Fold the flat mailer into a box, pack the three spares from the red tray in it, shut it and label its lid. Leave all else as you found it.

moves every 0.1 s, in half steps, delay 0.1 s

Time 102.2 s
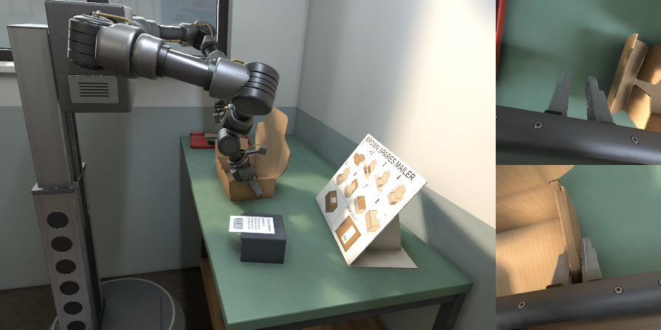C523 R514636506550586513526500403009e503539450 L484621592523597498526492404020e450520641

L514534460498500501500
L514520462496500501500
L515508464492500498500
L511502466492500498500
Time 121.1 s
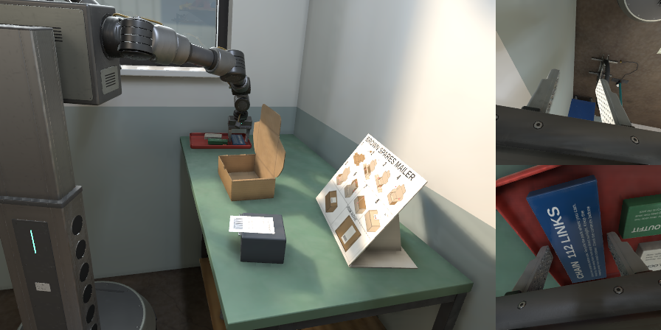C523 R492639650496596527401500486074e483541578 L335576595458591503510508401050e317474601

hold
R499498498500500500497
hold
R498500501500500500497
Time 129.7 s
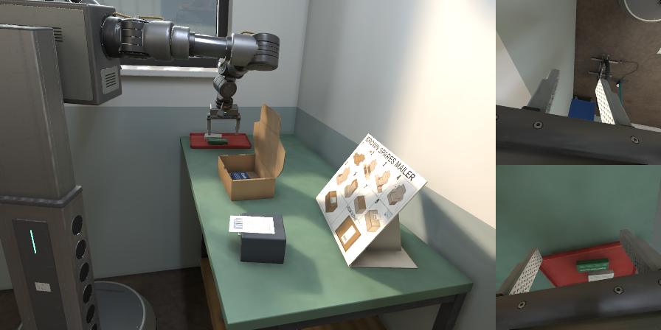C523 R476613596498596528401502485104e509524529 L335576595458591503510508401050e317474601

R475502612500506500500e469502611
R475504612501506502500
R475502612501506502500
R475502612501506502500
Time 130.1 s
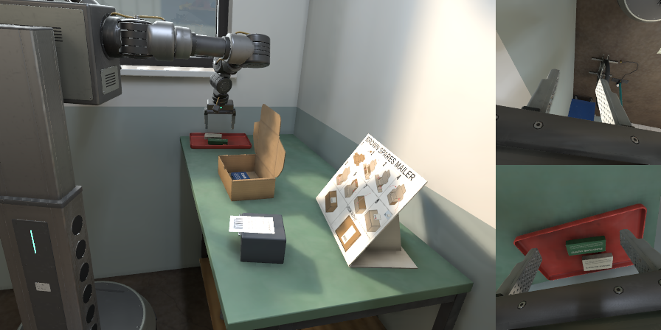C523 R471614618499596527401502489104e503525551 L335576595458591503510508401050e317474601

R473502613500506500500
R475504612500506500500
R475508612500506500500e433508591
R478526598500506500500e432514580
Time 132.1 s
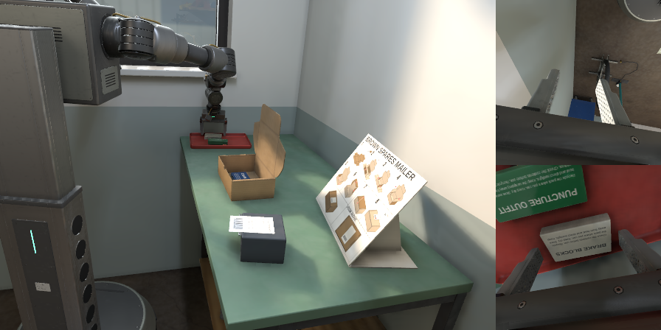C523 R461637659499596527400500496101e474541587 L335576595458591503510508401050e317474601

R500508500
R499502498500500500497
hold
R500500500500500500497
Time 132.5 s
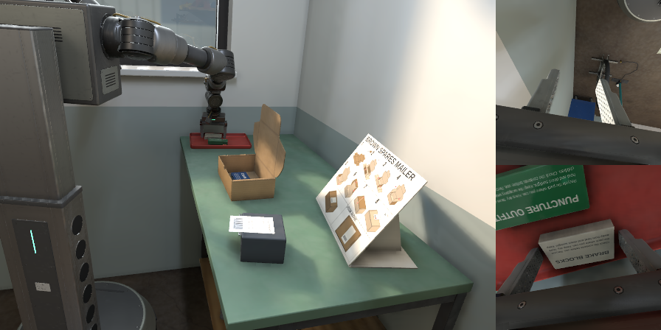C523 R461639659499596527400500496098e473542588 L335576594458591503510508401050e317474601

hold
R500500500500500500497
hold
R500498500500500500497
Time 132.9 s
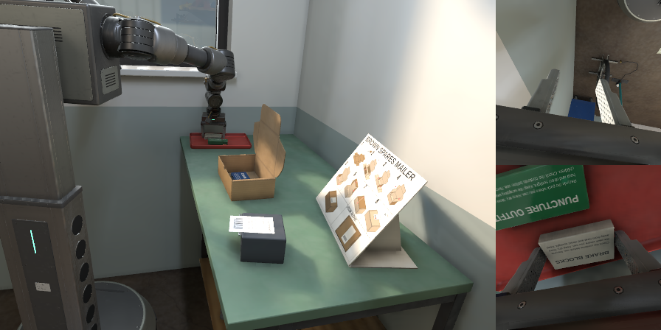C523 R461639659499596527400500497092e473542588 L335576595458591503510508401050e317474601

hold
R500500500500500500497
hold
R499500498500500500497
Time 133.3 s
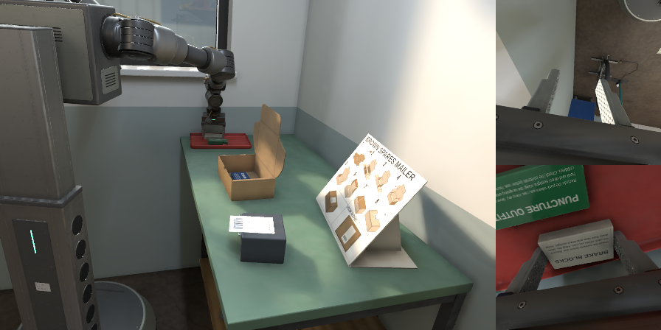C523 R461639659499596527400500497086e473542588 L335576595458591503510508401050e317474601

hold
R500500500500500500497
hold
R500498500500500500497
R500498500500500500497
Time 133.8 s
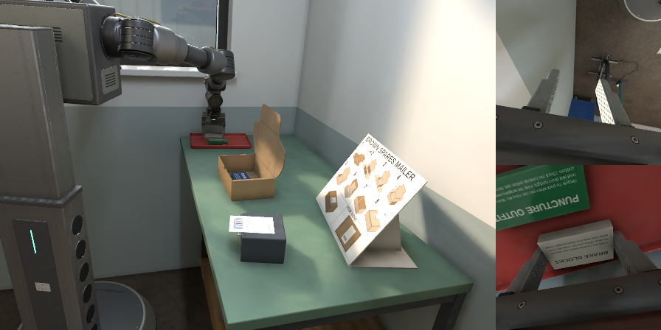C523 R461639659499596527400500497085e473542587 L335576595458591503510508401050e317474601

R500500500500500500497
R499500498500500500497
R497500499500500500497
hold
R500480500500498500500
R500448500500498500497
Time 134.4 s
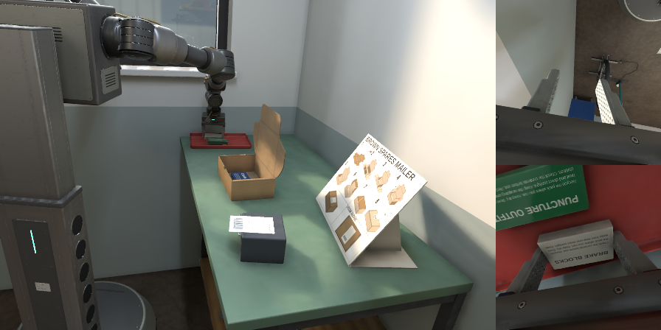C523 R461639659499596527400500497085e473542588 L335576594458591503510508401050e317474601

R501414494500496500497e530444490
R503396486500496500497e537430483
R507402462500494500497
R515426431500494500497
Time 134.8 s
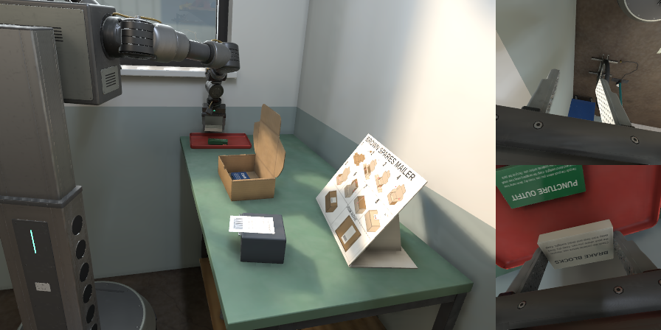C523 R461625658498596527400500494085e478533585 L335576595458591503510508401050e317474601

R522454405500494500497
R526476393500494500497
R527490387499494498497
R525496388500496500497
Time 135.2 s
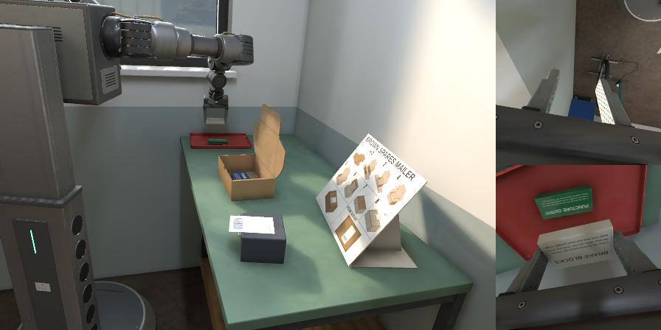C523 R465614642498596528401501490085e492526571 L335576595458591503510508401050e317474601

R522496388500496500497
R524496387498496501497e546490401
R525496388497494499497e539484403
R525496388498494501497
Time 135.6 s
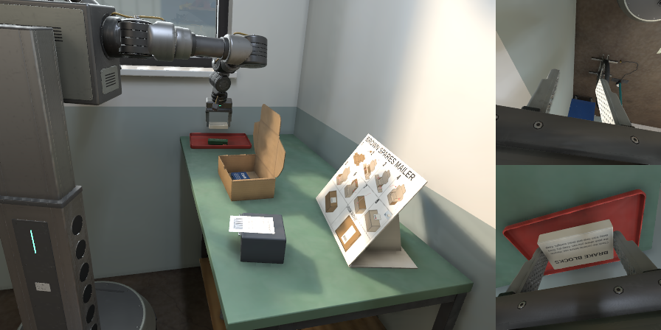C523 R470613620498596528401501487085e503525552 L335576595458591503510508401050e317474601

R524496387500496500500
R526496385500496500500
R528496389500496500500
R530496392500494500500
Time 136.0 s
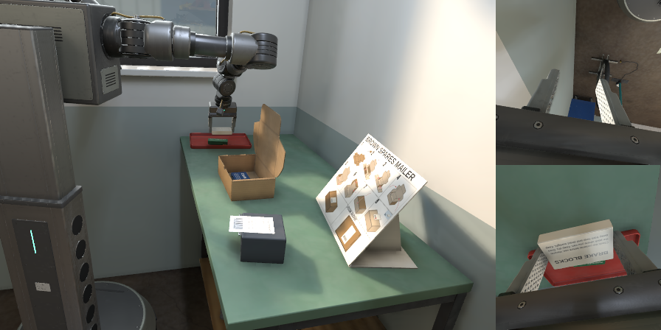C523 R475612597497596528401501484085e508523530 L335576595458591503510508401050e317474601

R533498393499494498500
R535500392
R539502391500496500500e483484375 Le502500499
R540504393500496500500e475488373
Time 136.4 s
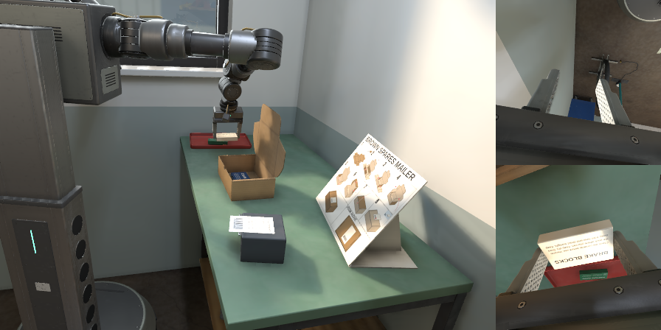C523 R482612575496596527402502480085e509519506 L335576595458591503510508401050e317474601

R541504395500494500497
R541504395
R542502396500496500500
R542502396499496498500e452480400
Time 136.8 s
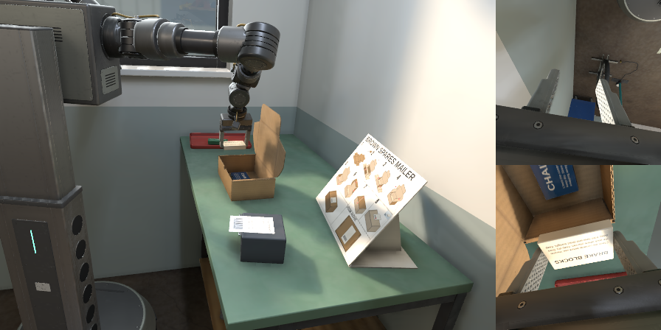C523 R491613551495596527403502477085e501515477 L335576594458591503510508401050e317474601

R538502404499496498497
R532502417500496500500
R523502440500498500497
R512500471500498500497
